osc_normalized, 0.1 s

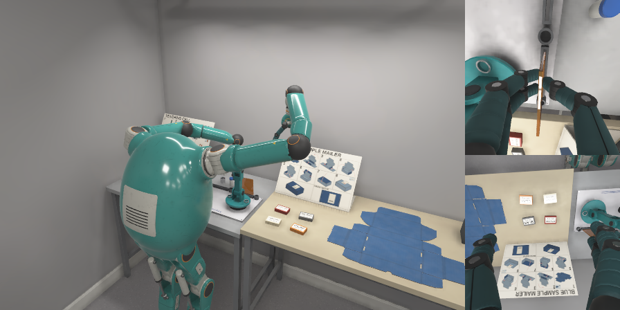R 306 -426 449, 0 1 -100, 0 100 1, 126, tips 0 -75 146, 12 74 147, -12 74 147. L 499 -70 101, -6 -9 -99, 100 1 -6, 0, tips 0 7 145, 12 -9 146, -12 -9 146. Base. Camera -992 -867 985, 80 45 -40, 49 -87 1

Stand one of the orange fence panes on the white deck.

[0.000, 0.000, 0.000, 0.000, 0.000, 0.000, -1.00, 0.000, 0.000, 0.000, 0.000, 0.000, 0.000, 0.000, 0.000, 0.000, -0.001, 0.007, 0.002, 0.000, 0.000, 0.000, 1.00, 0.000, 0.000, 0.000, 0.000, 0.000, 0.000, 0.000, 0.000, 0.000, 0.000, 0.000, 0.000]
